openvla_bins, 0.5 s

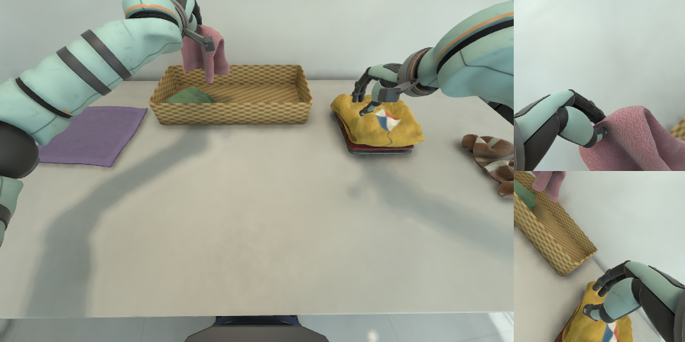R 229 -147 409, -2 41 91, -11 -91 40, 24, tips 13 21 105, 18 58 105, 3 58 105. L -148 -358 464, 2 -15 99, -3 99 15, 4, tips 8 -35 102, 17 -50 105, 4 -54 106. Base. Head 0 34. Camera 400, 0 -58 -81

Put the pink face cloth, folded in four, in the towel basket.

128 128 128 128 128 128 76 128 128 128 128 128 128 128 128 128 131 106 178 159 134 133 0 128 128 128 129 129 128 128 128 128 128 128 128 128 128
